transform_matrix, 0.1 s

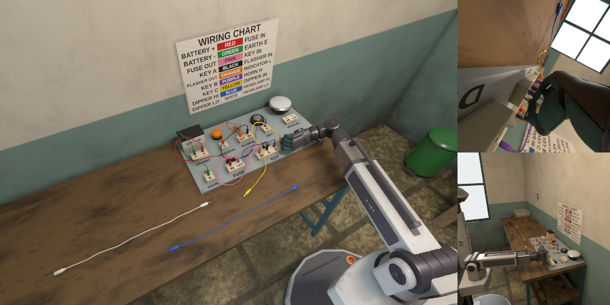R 693 89 60, 80 53 -29, -57 82 -6, 0, tips 20 37 104, 20 57 104, 7 32 70, -8 29 64, -17 31 56. Base. Camera 97 568 841, 61 -23 -76, -38 -92 -3
matrix: -0.207 -0.569 0.796 0.693 -0.215 0.820 0.531 0.089 -0.954 -0.061 -0.292 0.060; gripper: 0.000; thumb: 0.020 0.037 0.104; index: 0.020 0.057 0.104; middle: 0.007 0.032 0.070; ring: -0.008 0.029 0.064; little: -0.017 0.031 0.056
base: 0.000 0.000 0.000

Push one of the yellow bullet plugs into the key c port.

matrix: -0.207 -0.569 0.796 0.693 -0.214 0.820 0.531 0.089 -0.955 -0.061 -0.292 0.060; thumb: 0.020 0.044 0.100; index: 0.020 0.051 0.101; ring: -0.008 0.029 0.063; little: -0.017 0.031 0.057
